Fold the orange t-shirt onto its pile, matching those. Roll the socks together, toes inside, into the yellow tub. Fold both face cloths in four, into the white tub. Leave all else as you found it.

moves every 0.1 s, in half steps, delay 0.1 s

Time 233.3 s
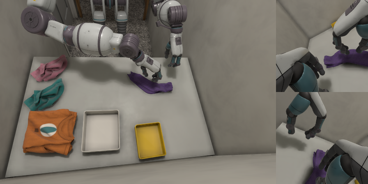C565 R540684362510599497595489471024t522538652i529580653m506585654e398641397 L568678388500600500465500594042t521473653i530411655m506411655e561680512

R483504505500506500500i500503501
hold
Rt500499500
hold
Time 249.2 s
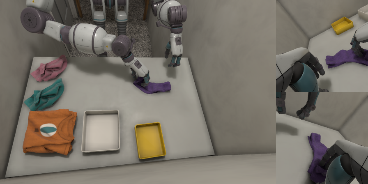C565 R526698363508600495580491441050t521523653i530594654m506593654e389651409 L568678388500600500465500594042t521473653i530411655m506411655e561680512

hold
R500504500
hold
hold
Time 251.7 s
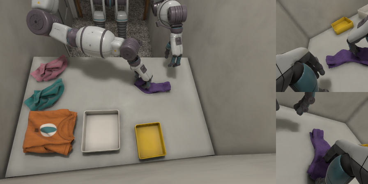C565 R528699361491599507580512441029t522535652i530584654m506585654e401646401 L568678388500600500465500594042t521473653i530411655m506411655e561680512

R502496498505500509500i500499500m500499500
Rm500499500e505490491
Rt500496500i500502500m500501500
hold
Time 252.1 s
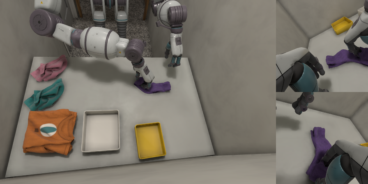C565 R529698361483598512579521442027t522535653i530583655m506584654e405644397 L568679389500600500465500594042t521473653i530411655m506411655e561680512

hold
hold
R502500498503500505500i500499500m500499500
R505498497507500509500t500504500i500496500m500495500
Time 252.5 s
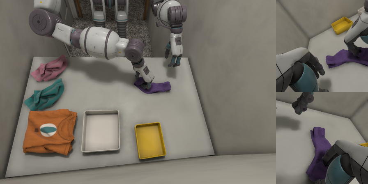C565 R528698360483598512579520442033t521531653i530585655m506585654e405643397 L568679388500600500465500594042t521473653i530411655m506411655e561680512

R509496495512500514500i500495500
R509498495515500519500
R509498493515500521500t500501500
R509498493515500521500t500505499i500496499m500498499
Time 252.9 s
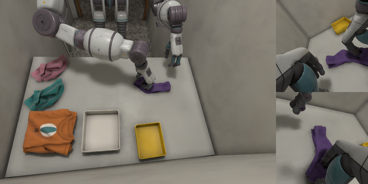C565 R529698360475595519576532444025t522535653i530580655m506580654e412640394 L568678388500600500465500594042t521473653i530411655m506411655e561680512

R509498495511500518500t500501500i501500500m500499500
R507498495508500513500t500501500i500499500m500499500
Rt500504499i500497499m500498499
Rt500498500i500501500m500501500
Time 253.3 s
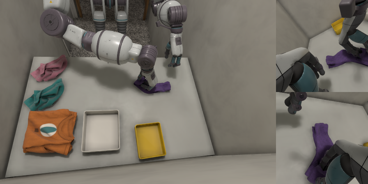C565 R530697359463589527571546447021t522537653i530579654m506579654e422637391 L568678388500600500465500594042t521473653i530411655m506411655e561680512

R500498500500500500500t500498501
hold
R500500500
hold
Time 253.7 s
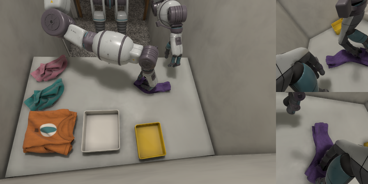C565 R530697359462588528571547447022t521536653i530579654m506579654e423636391 L568678388500600500465500594042t521473653i530411655m506411655e561680512

Rt500498500i500503500m500502500
R495498505497500495500t500495500i500506500m500506500
R488498510492500489500t500491500i500509500m500509500
R482498513487500482500t500490500i500510500m500510500
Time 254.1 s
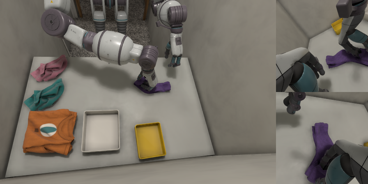C565 R530697359462589527571547447026t521535653i530581654m506581654e422637391 L568678388500600500465500594042t521473653i530411655m506411655e561680512

R480498513485500478500t500492500m500507500
R482500511482500473500
R487504508478500470500
R489508508477500468500
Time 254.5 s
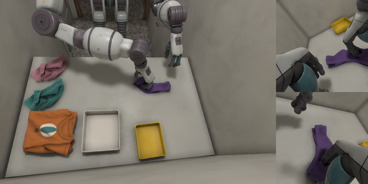C565 R527697361477596517577528443048t521524653i530592654m506592654e408641395 L568678388500600500465500594042t521473653i530411655m506411655e561680512

R491510509477500468500
R491514507478500470500
R495514505482500475500
R495514503485500479500
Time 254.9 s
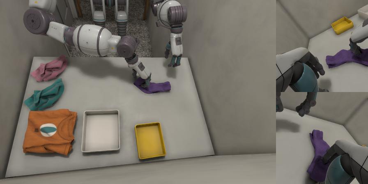C565 R526698362496600503580504440049t521523653i530592654m506592654e394648404 L568678388500600500465500594042t521473653i530411655m506411655e561680512

R498510502488500486500e472514524
R498508502495500491500
hold
R500504500500500500500
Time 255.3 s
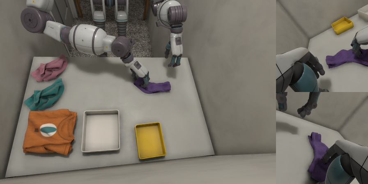C565 R526700362510599493580488441049t521523653i530592654m506592654e388652410 L568678389500600500465500594042t521473653i530411655m506411655e561680512

hold
hold
R500504498t500503500i500499500m500499500
R503504496498500498500t500506500i500496500m500495500
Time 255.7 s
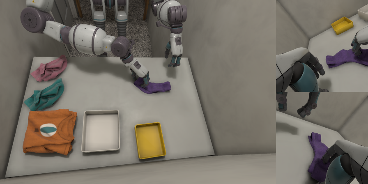C565 R526700362510599493580488441049t521523653i530592654m506592654e388652410 L568679389500600500465500594042t521473653i530411655m506411655e561680512

R505504495
R505504497496500497500t500505500i500496500m500495500
R505504497497500495500t500504500i500496500m500495500
R505504497t500504500
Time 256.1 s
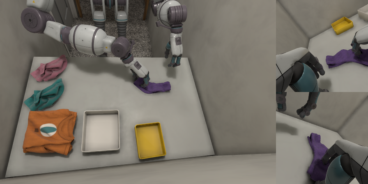C565 R527700362511599491580486441038t521528653i530587654m506587654e388652410 L568678389500600500465500594042t521473653i530411655m506411655e561680512

R505506495498500498500t501504500i500496500m500495500
R505506495498500498500t501505500i500496500m500495500
R505506497498500498500t500505500m500495500
R505506497496500497500t500505500i500496500m500495500
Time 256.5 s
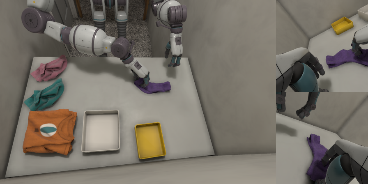C565 R528700361513599490579484441030t521532653i530583654m506581654e388653410 L568678389500600500465500594042t521473653i530411655m506411655e561680512

R505506495497500495500t500505500m500495500
R505506495t500505500i500496500m500495500
R503506494498500498500t500505500i500496500m500495500
R505504495496500497500t500505500i500496500m500495500
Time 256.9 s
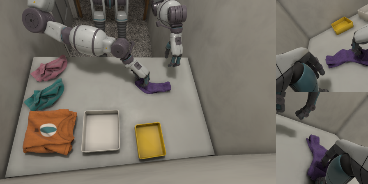C565 R529700360515598489579481442017t521538653i530578654m506574654e388653411 L568678389500600500465500594042t521473653i530411655m506411655e561680512

R505504495t500505500i500496500m500495500
R505504495498500498500t500505500i500496500m500495500
R505504497498500498500t500505500i500496500m500495500
R505504497498500498500t500505500i500496500m500494500
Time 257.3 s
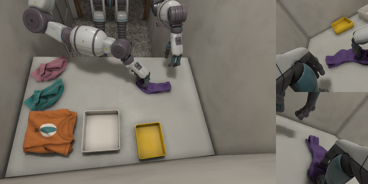C565 R530700359517598487579479442007t521544654i530573655m506568655e389654412 L568678389500600500465500594042t521473653i530411655m506411655e561680512

R502504498498500498500t500506499i500495500m500494499
Rt500507499i500495500m500493499
Rt500503499i500494500
Ri500492499m500498498
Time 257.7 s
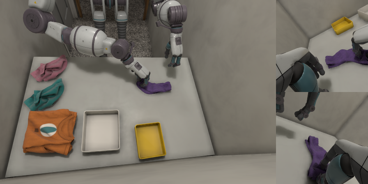C565 R530700359518597487578477442003t521544654i530570656m505565656e389654412 L568678389500600500465500594042t521473653i530411655m506411655e561680512

Ri500491499
Rt501509498i499494498m501495498
Rt502519494i499488495m501491497
Rt503529490i499482492m501488495
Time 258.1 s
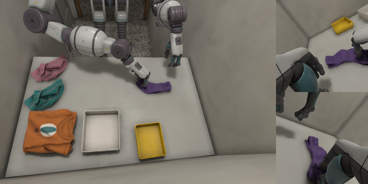C565 R531700359518597486578477442002t521544654i530567656m506564656e389654412 L568678389500600500465500594042t521473653i530411655m506411655e561680512

Rt504531488i499480491m501488494
hold
Rt503531488m501488494
R500502498502500502500
R502500498505500507500
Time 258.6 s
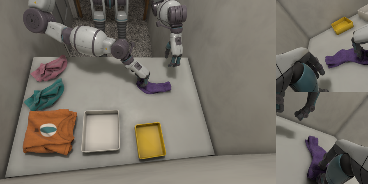C565 R530700359518597486578477442000t522545654i533565655m505563655e389654412 L568678389500600500465500594042t521473653i530411655m506411655e561680512

R503496496507500509500
R505492495508500511500
R505490495510500514500
R507488495512500516500m503490495
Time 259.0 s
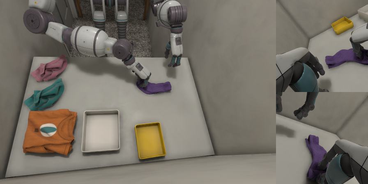C565 R530699359513599490580484441000t522545654i533565655m504561655e391652409 L568678388500600500465500594042t521473653i530411655m506411655e561680512

R505488493511500518500
R507488493513498518500
R511488494517498521500
R512488490519500523500
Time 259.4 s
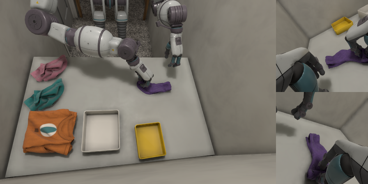C565 R531697358501600499581498441000t522545654i533565655m506562655e398647402 L568678388500600500465500594042t521473653i530411655m506411655e561680512

R514488490518500525500
R514490488518498527500e567458458
R518490489520498529500
R520490487520498529500
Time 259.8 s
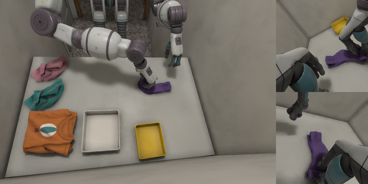C565 R533695357484598512580520443000t522545654i533565655m506562655e410641394 L568678388500600500465500594042t521473653i530411655m506411655e561680512

R524494488520496529500
R524496486520496529500
R524498488518496527500
R520500491516498527500
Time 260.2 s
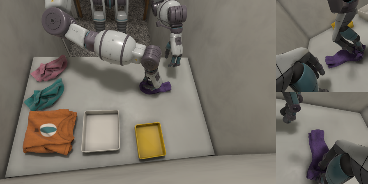C565 R537694354464590525574544450000t522544654i533565655m506562655e428632389 L568678388500600500465500594042t521473653i530411655m506411655e561680512

R517502493514498524500
R515504492515496522500e580462496
R513506494513496520500e572456495
R511504494511498518500e565458498
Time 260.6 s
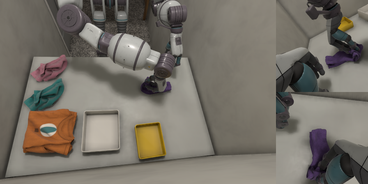C565 R540694353448579534566562457000t522544654i533565655m506561655e445626387 L568678388500600500465500594042t521473653i530411655m506411655e561680512

R511506496510498516500e560466503
R509506497508498513500e556472506
R509506497506498511500e549476508
R507504497504498511500e547476509
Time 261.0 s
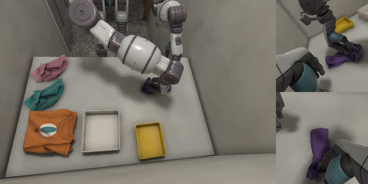C565 R541694353440570538559571463000t522544654i533565655m506561655e458618388 L568679388500600500465500594042t521473653i530411655m506411655e561680512

R504504499505498509500
hold
R500500500500500500500
hold
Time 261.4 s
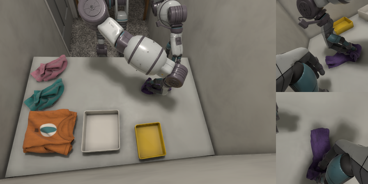C565 R542695352434564540555577467000t522544654i533564655m506561655e466615390 L568678388500600500465500594042t521473653i530411655m506411655e561680512

R498500500
R502500498500498500500
R504498499500492500500
R510496500498488498500
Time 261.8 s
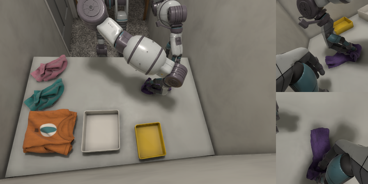C565 R542695352435564540555576467000t522544654i533564655m506561655e465615389 L568678388500600500465500594042t521473653i530411655m506411655e561680512

R510496500498484498500
R512496500498478498500
R514496498498474498500
R518498499499472496500
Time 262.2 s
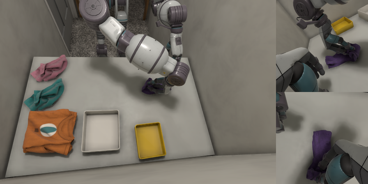C565 R544694352431566531560575472000t522544654i533565655m506561655e467614390 L568678388500600500465500594042t521473653i530411655m506411655e561680512

R518500501499472494500
R514502502499474494500
R510502500499478494500
R508502499499484496500
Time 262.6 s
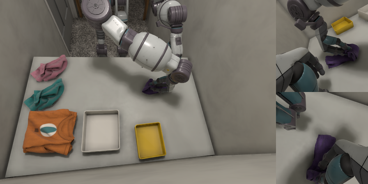C565 R547694351429568519566573483000t523544654i533565655m506561655e469614391 L568679388500600500465500594042t521473653i530411655m506411655e561680512

R508502501499486496500
R506502501e499496496
R502502500500496498500
hold
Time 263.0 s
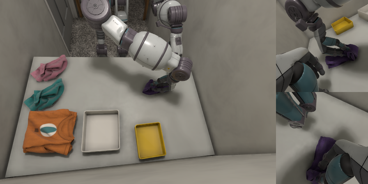C565 R549695351430571510570571490000t523544654i533565655m506561655e469614390 L568678388500600500465500594042t521473653i530411655m506411655e561680512

hold
hold
R500500500500500498500t502531488i496483493m501491495
R500498500499500494500t501519492i497493496m500500497
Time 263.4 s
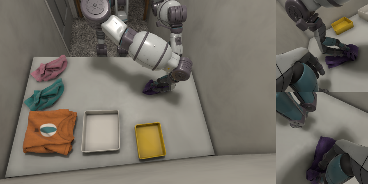C565 R549695351430571509570570490000t523544654i533565655m506561655e468613390 L568678388500600500465500594042t521473653i530411655m506411655e561680512

R498496500500498490500t499500497i498508499m499516501
R496496499500498488500t499487499i500516501m500519500
R498496502498498484500t500484500i500517500m500514499
R498494502497498481500i500513500m500511500
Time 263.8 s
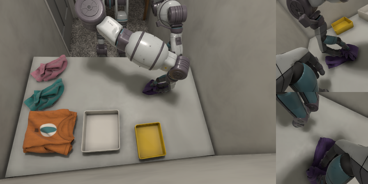C565 R549694351436576508575565491019t521538653i530577655m506577655e463614388 L568678388500600500465500594042t521473653i530411655m506411655e561680512

R496494501497498479500t500496500i500505499m500506500
R496494499499498482500i500501500e448500482
R496498499500498484500i500499500
R498496500500498486500
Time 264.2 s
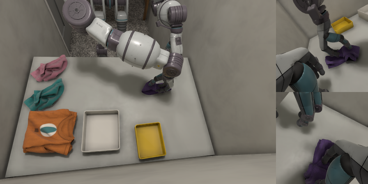C565 R549693351446584505584554491034t521531653i530585654m506585654e452617385 L568679389500600500465500594042t521473653i530411655m506411655e561680512

R498498502500500488500i500499500
R498496500500500490500
hold
hold
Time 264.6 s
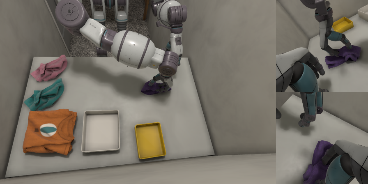C565 R549693351453588505588547491033t521531653i530584654m506585654e446618383 L568678388500600500465500594042t521473653i530411655m506411655e561680512

R500502500500500500500
hold
hold
R506496499499500496500
